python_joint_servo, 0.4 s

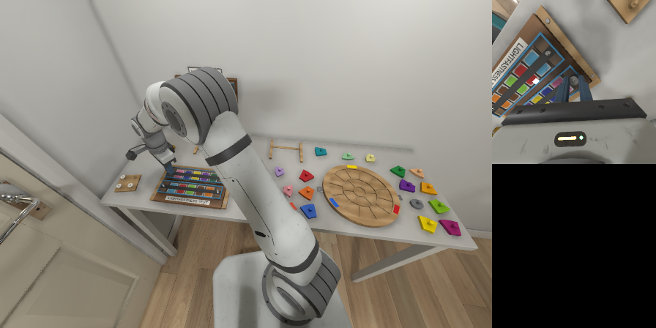R joints -39 37 90 0 52 91, 516 374 866, 1 1 -100, 78 62 1, 17. Torso joints 415. Base. Camera 1 138 1444, 65 -10 -75, -15 -99 0
arm.servo_j([-0.687, 0.641, 1.579, -0.002, 0.911, 1.585])
arm.gripper.move(0.017)
torso.move(0.415)
base.move(0.000, 0.000, 0.000)

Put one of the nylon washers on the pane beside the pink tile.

arm.servo_j([-0.688, 0.647, 1.583, -0.002, 0.903, 1.587])
arm.gripper.move(0.027)
